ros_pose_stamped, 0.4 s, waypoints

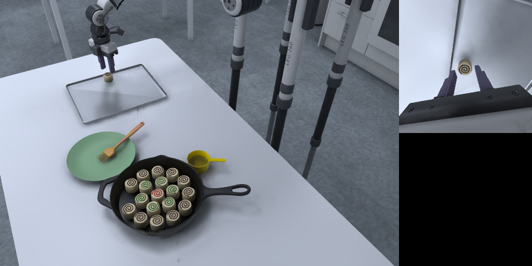R 635 -347 813, 0 0 -100, -42 91 0, 43. Base. Camera 921 905 1590, -37 -63 -68, -87 50 0
pose: {position: {x: 0.6352, y: -0.3468, z: 0.8135}, orientation: {x: -0.213, y: 0.977, z: 0.000, w: 0.002}}
gripper: {position: 0.0433}
base: {forward: 0.0000, left: 0.0000, turn_left: 0.000}

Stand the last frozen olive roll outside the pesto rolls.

pose: {position: {x: 0.6386, y: -0.3471, z: 0.7820}, orientation: {x: -0.213, y: 0.977, z: 0.001, w: 0.002}}
